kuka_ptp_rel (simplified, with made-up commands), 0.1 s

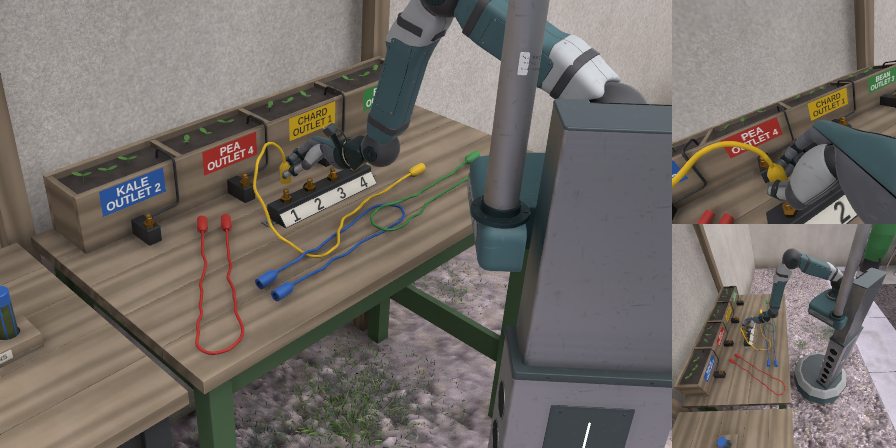R joints -56 58 108 -50 70, 386 551 963, -12 83 -54, 99 13 -2, 16, tips 13 29 124, 19 60 126, 4 60 125. Torso joints 767. Base. Camera -1127 362 1783, 85 5 -53, 6 -100 1

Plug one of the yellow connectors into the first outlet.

PTP_REL {A1 0.01, A2 0.54, A3 -0.27, A4 -0.28, A5 0.00}
GRIP(0.4)
